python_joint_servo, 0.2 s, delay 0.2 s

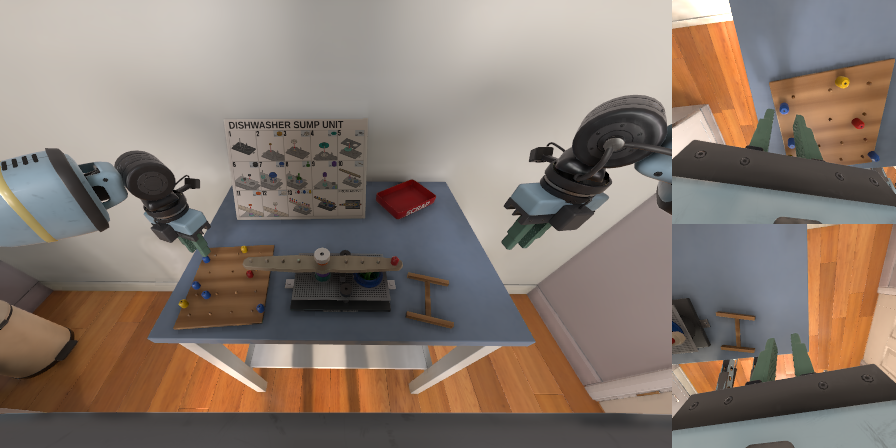R joints 132 65 -103 112 -81 91 -140, 448 -342 163, 0 0 -100, 11 -99 0, 21. L joints 116 56 -102 98 91 -80 22, 510 333 58, 0 0 -100, -34 -94 0, 28. Torso joints 437. Base. Head 0 46. Camera 177 0 489, 69 0 -72, 0 -100 0
right.servo_j([2.305, 1.139, -1.794, 1.954, -1.413, 1.593, -2.450])
right.gripper.move(0.021)
left.servo_j([2.030, 0.979, -1.783, 1.708, 1.584, -1.402, 0.378])
left.gripper.move(0.028)
torso.move(0.437)
base.move(0.000, 0.000, 0.000)
head.move(0.001, 0.803)

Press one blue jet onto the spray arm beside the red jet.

right.servo_j([2.310, 1.139, -1.791, 1.956, -1.411, 1.597, -2.449])
left.servo_j([2.023, 0.969, -1.832, 1.699, 1.572, -1.346, 0.379])
torso.move(0.436)
head.move(0.000, 0.802)
